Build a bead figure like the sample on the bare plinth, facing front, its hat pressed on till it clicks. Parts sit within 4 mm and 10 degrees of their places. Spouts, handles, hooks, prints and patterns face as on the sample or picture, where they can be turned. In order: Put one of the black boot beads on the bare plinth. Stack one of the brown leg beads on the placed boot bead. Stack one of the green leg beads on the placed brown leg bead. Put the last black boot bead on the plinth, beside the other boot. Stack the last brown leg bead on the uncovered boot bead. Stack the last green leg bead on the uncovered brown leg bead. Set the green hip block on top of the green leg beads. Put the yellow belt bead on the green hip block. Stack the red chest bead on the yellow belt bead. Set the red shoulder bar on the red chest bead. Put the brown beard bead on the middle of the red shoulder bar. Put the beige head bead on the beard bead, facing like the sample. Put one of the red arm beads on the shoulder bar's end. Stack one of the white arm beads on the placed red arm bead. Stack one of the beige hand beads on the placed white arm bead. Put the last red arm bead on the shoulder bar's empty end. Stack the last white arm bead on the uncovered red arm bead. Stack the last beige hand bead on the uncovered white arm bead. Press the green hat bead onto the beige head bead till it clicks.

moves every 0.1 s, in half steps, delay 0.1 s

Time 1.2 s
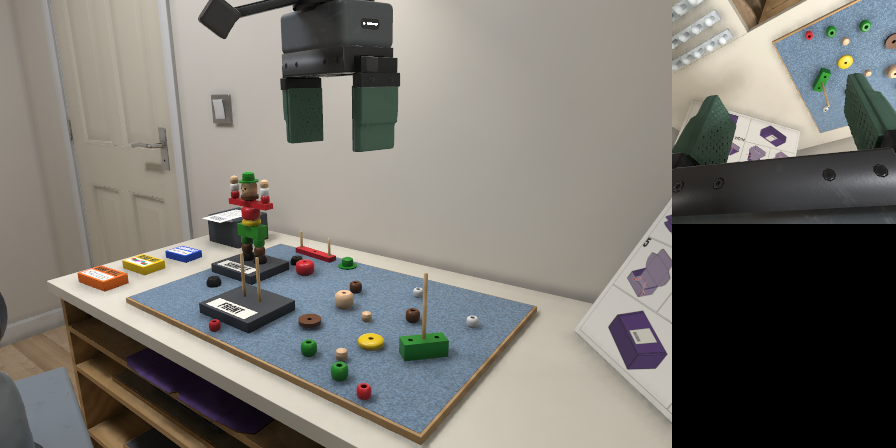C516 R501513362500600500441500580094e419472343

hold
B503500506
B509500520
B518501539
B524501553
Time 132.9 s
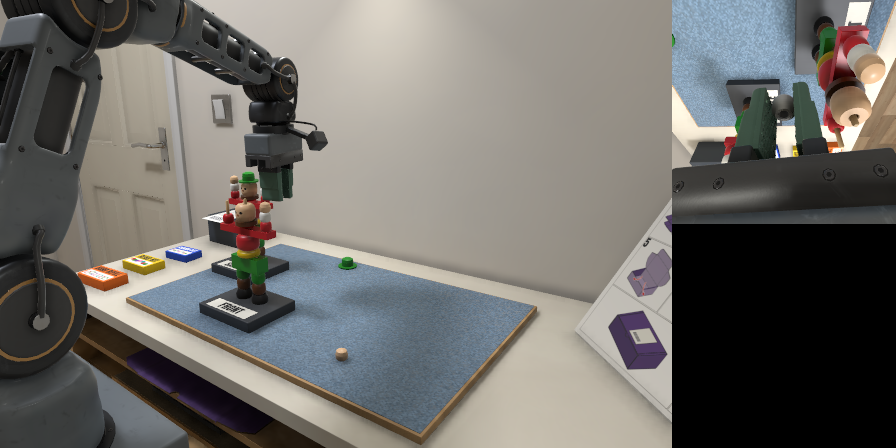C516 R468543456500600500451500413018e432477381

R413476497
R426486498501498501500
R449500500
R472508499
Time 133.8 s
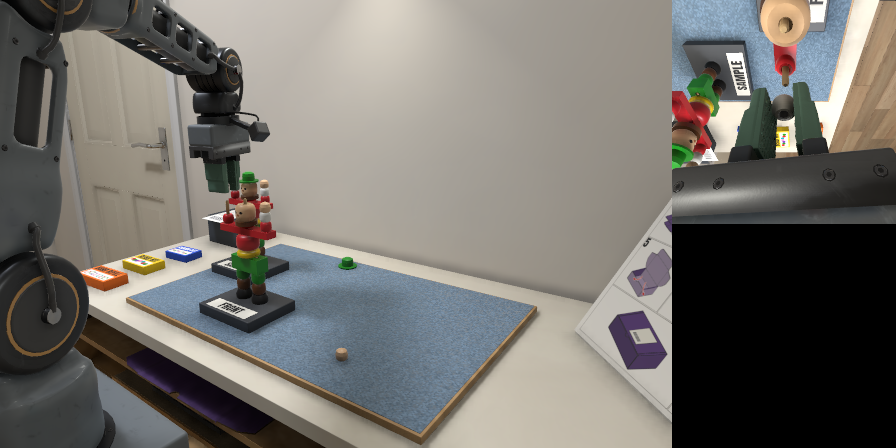C516 R450541455500600500453500412018e426474376

R508514491
R507514493
R503510497
R500512500
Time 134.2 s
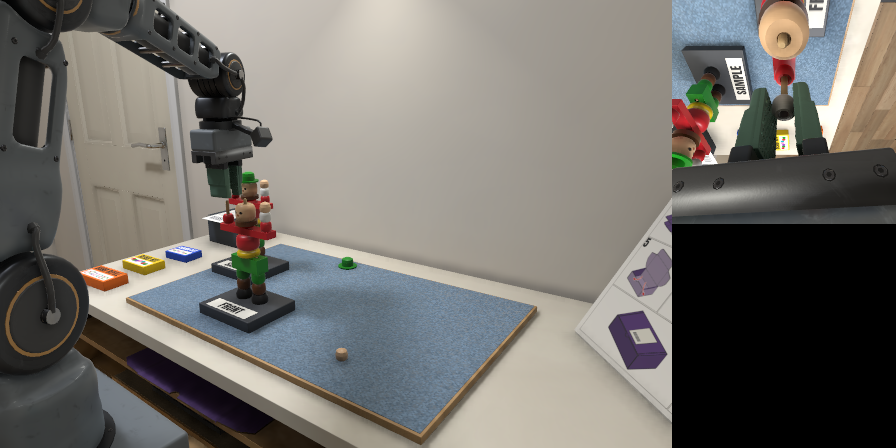C516 R451544454500600500452500412018e426474375

R500514500
R500522500
R500530500
R500524500
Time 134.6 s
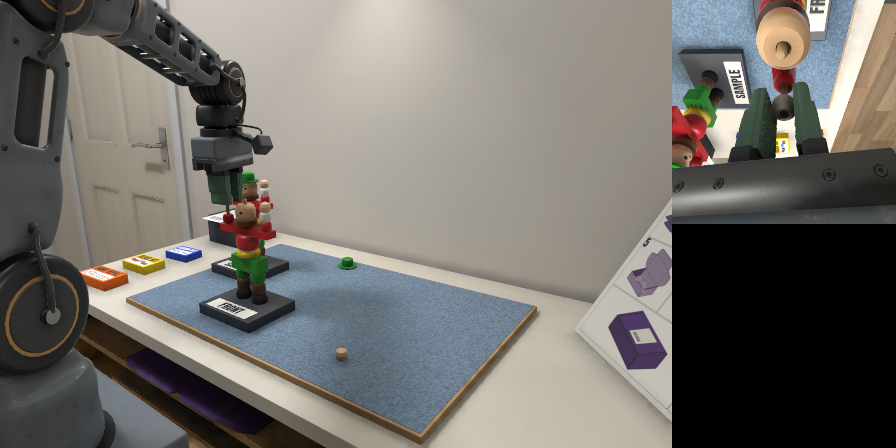C516 R451548454500600500453500412018e426475377

R500510500500500500510
R500502500500500500508
hold
hold
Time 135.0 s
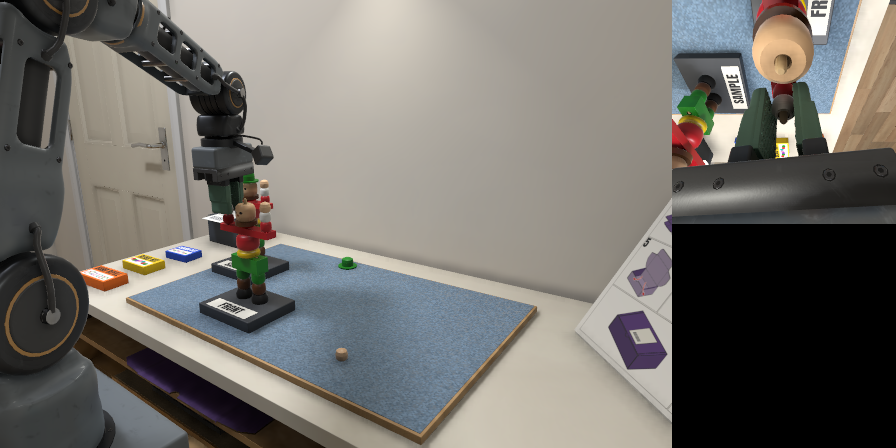C516 R451550454500600500453500412025e427475377

hold
hold
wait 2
R500482500
R504464496
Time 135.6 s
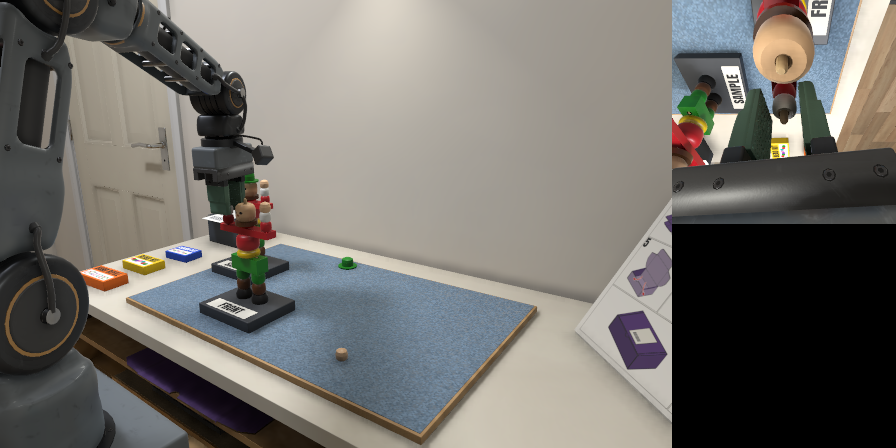C516 R451549454500600500453500412026e426475377

R519446479500498500500
R539438460500498500508
R557456443500498500500
R569478433500496500500
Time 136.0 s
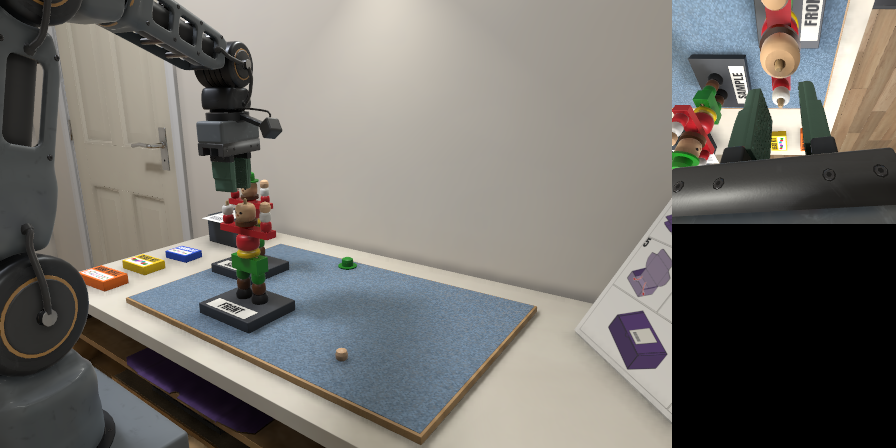C516 R459538446500600501454500411026e426473369

R571500430499496499500
R570514428499496499500
R570526428
R569534430500496500500
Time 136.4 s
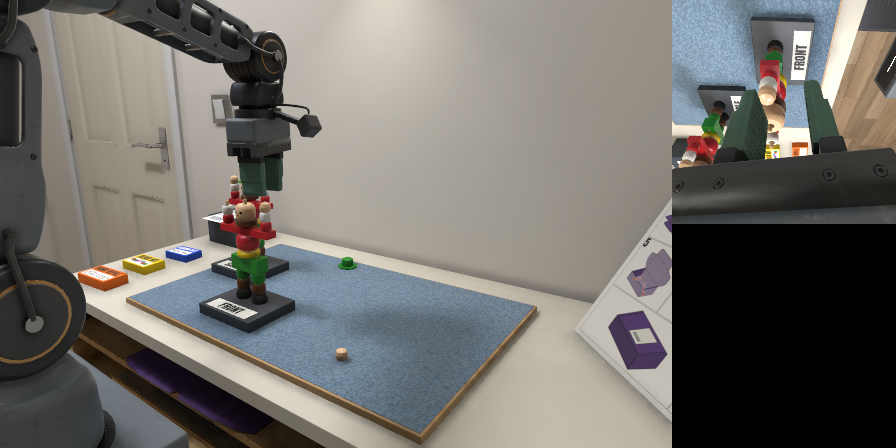C516 R475540430500600501456500410034e425472364

R566544436
R563554439499496499500
R558562442
R554570443499498499500
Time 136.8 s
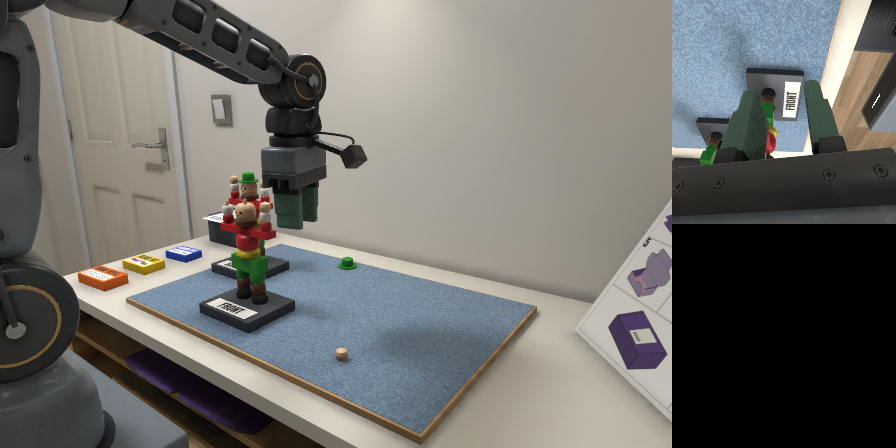C516 R488551417500600501459500409034e429473364

R549578452499498499500
R543586458499496499500
R535594464
R527596473
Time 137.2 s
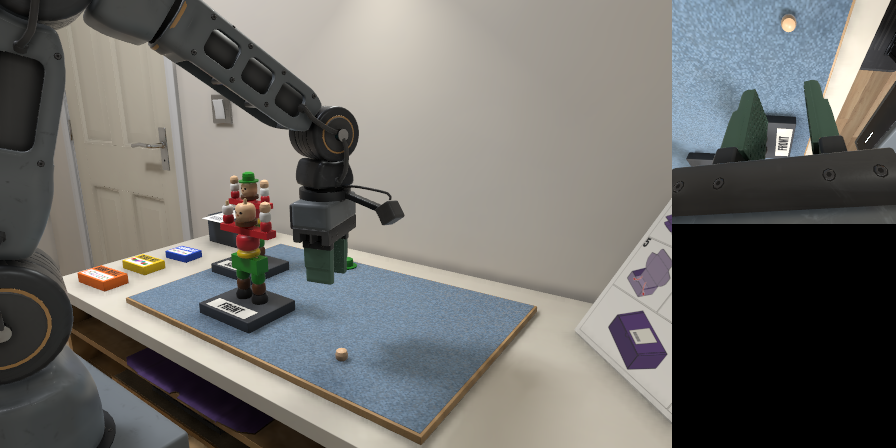C516 R498569407500600500461500408034e438475368

R519590482
R509576490
R504554496
R501534499
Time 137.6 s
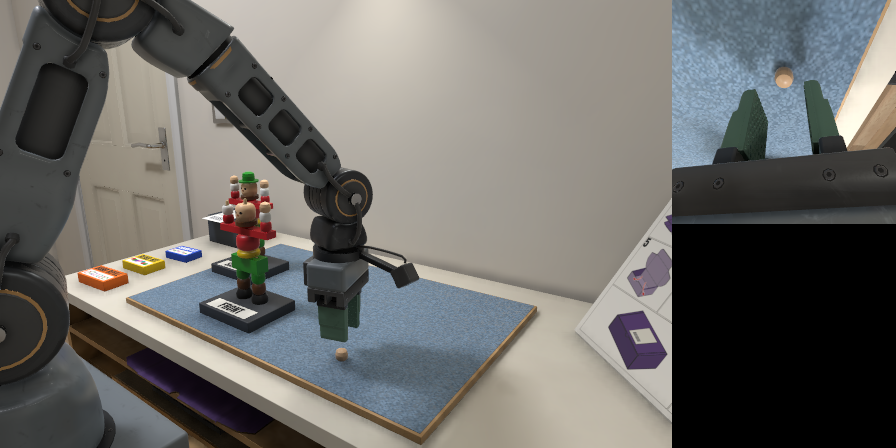C516 R501585404500600500461500408034e447478372

R499516499
hold
hold
hold
R501510501
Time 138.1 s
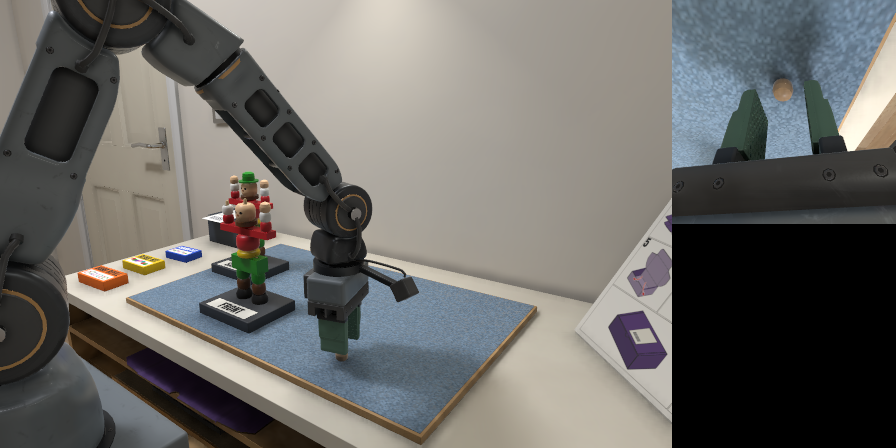C516 R501587404500600500461500408034e448479373

R503520503
R501524501
R500520500500500500479
R500516500
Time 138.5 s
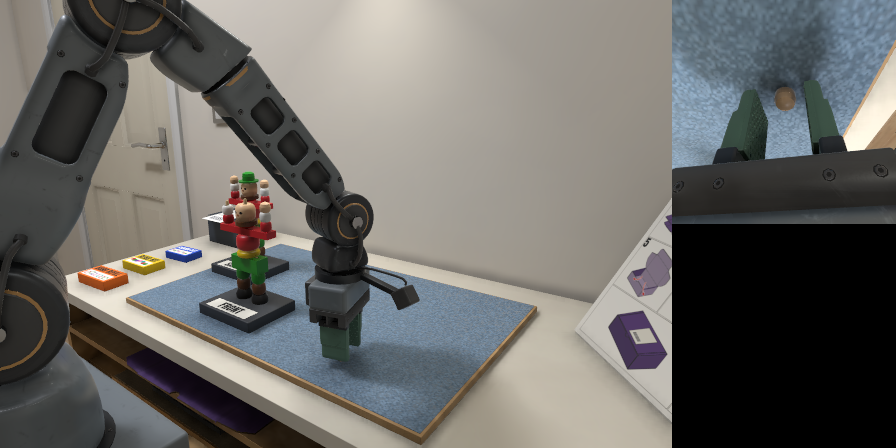C516 R501591405500600500461500408034e451481375

R501510501
hold
hold
hold
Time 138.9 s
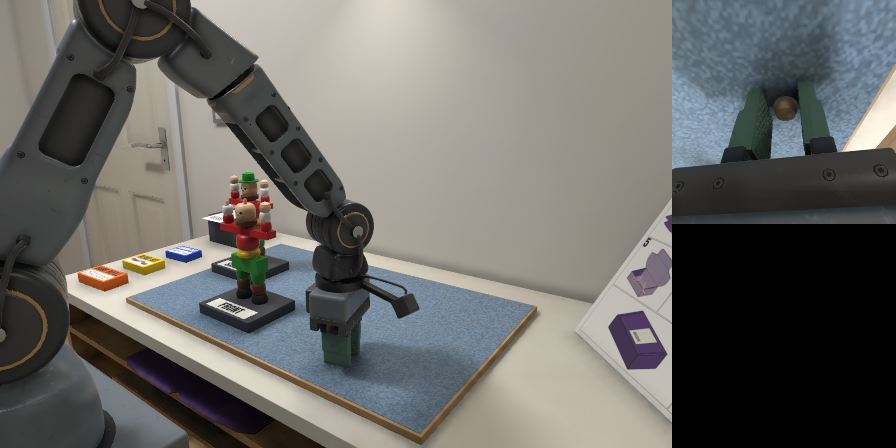C516 R501593405500600500461500408018e452481375

hold
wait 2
R501482499
R500462500
R497434500
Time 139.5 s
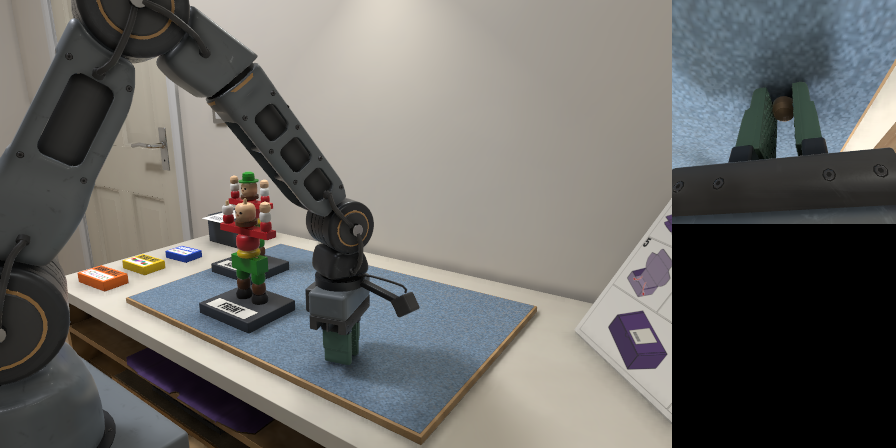C516 R501591405500600500461500408017e450480374

R494412503
R489402509
R485402516500498500500
R477406525
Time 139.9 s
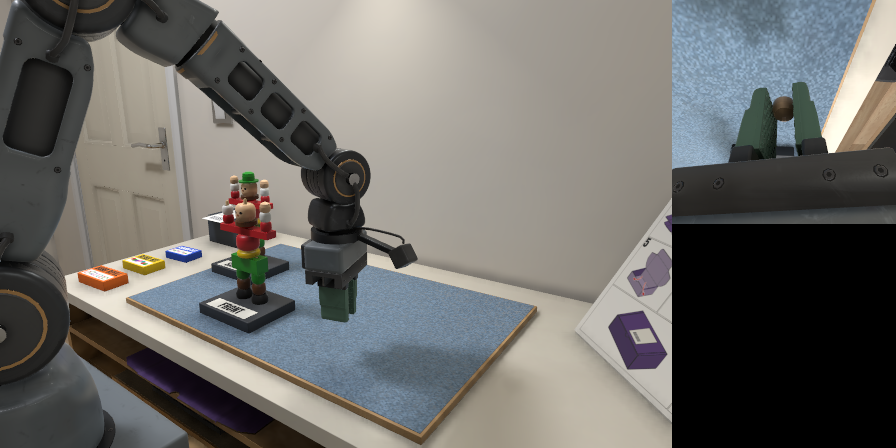C516 R499568407501600500461500408017e438475367

R466412531500498503500
R458418540
R451428548500498500500
R443440554500496500500
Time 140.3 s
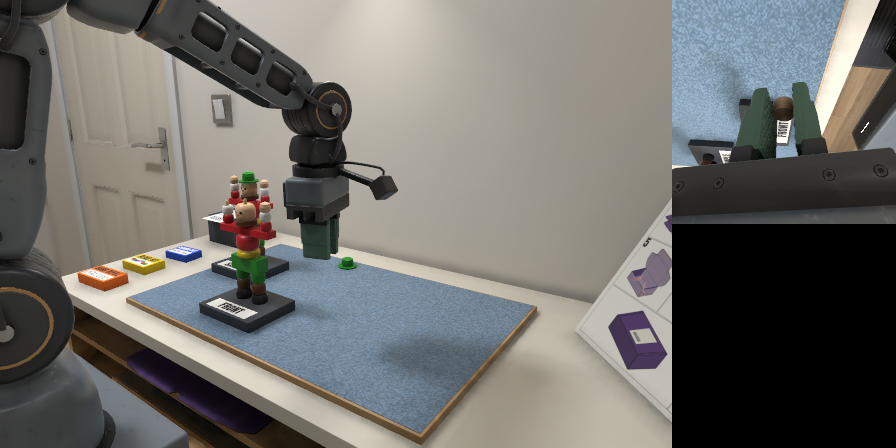C516 R491552414500600500462500407017e429472364

R438448560
R434458564501498501500
R431468567501496501500
R430478569
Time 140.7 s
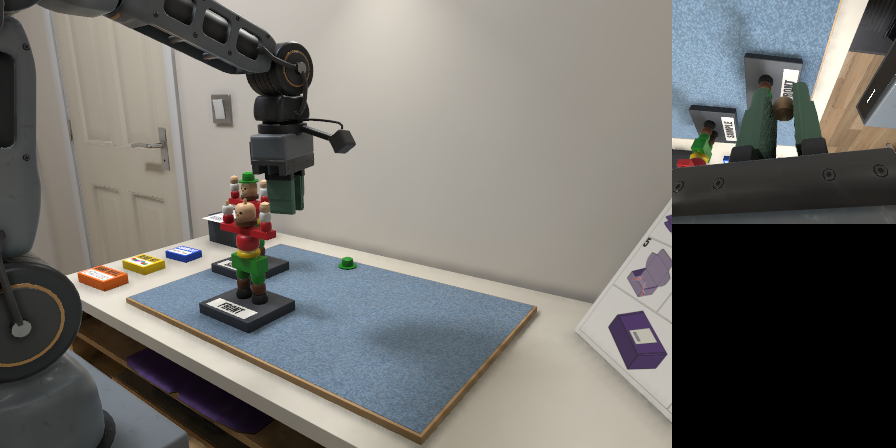C516 R477541427500600500464500407017e425472363

R429486570499496501500
R427496572499496501500
R429502570501496501500
R437508564
